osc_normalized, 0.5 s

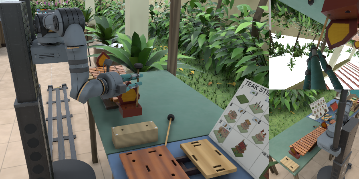R 398 -347 255, 86 50 -12, -35 39 -85, 26. Base. Camera 84 -1299 614, 28 88 -38, 95 -30 0

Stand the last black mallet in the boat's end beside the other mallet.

[-0.050, -0.034, 0.003, -0.001, 0.002, 0.006, 0.46, 0.000, 0.000, 0.000]
